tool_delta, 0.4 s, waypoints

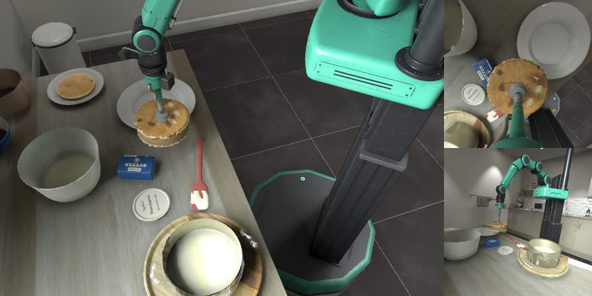R -174 730 697, -2 100 1, 40 -1 92, 0. Camera 870, 0 78 62, 100 1 0

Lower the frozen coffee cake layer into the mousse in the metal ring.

R435426482500499500500
